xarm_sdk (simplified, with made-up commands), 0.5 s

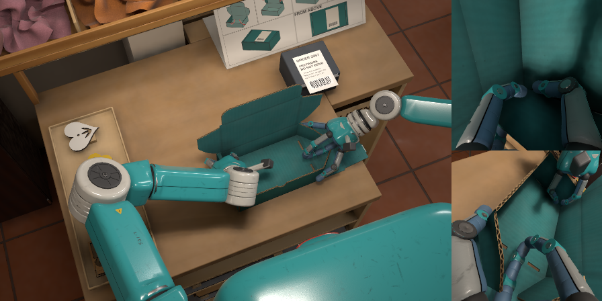R 415 -119 33, -3 85 -53, 100 3 -1, 126, tips 0 -65 123, 5 0 123, 0 81 119, -3 0 123. L 458 83 21, 60 -1 -80, -56 -72 -42, 24, tips 0 20 120, 9 0 121, 0 -18 119, -17 0 119. Base. Camera -56 225 1168, 43 -13 -89, -33 -94 -2
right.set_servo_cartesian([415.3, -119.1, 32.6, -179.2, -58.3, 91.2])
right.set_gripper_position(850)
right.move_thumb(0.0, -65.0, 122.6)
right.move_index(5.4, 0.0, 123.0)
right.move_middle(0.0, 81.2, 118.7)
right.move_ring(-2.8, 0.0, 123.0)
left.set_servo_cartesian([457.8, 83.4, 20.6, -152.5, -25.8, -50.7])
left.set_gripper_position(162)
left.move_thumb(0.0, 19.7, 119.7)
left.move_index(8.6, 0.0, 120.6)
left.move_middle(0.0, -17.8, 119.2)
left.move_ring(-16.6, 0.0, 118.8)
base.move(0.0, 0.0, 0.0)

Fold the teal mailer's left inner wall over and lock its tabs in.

right.set_servo_cartesian([415.5, -119.1, 33.0, -179.1, -58.3, 91.7])
right.set_gripper_position(796)
right.move_thumb(0.0, -54.1, 124.5)
right.move_index(-8.9, 0.0, 113.7)
right.move_middle(0.0, 54.9, 127.7)
right.move_ring(12.3, 0.0, 113.3)
left.set_servo_cartesian([454.7, 85.1, 32.3, -149.7, -26.2, -48.6])
left.set_gripper_position(318)
left.move_thumb(0.0, 31.6, 124.2)
left.move_index(34.5, 0.0, 123.7)
left.move_middle(0.0, -28.6, 122.9)
left.move_ring(-28.6, 0.0, 123.0)
